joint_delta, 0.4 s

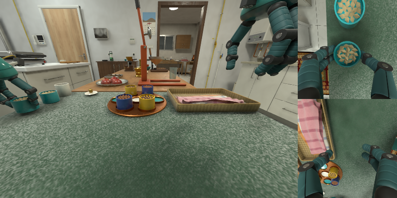R joints 108 81 -67 123 104 -92 -113, 424 -217 168, 0 0 -100, -100 -1 0, 71, tips 0 -45 145, 12 44 146, -12 44 147. L joints 116 98 -112 104 -86 51 -62, 512 435 41, 23 -1 -97, -1 -100 1, 50, tips 0 34 145, 12 -33 147, -12 -33 146. Torso joints 398. Base. Head 0 22. Camera 190 0 181, 93 0 -38, 0 -100 0

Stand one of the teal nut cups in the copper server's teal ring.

R500500500500500500500501t500500500i500500500m500500500 L529518528509515556495485t500487497i500512498m500509499 B500500500 E501499
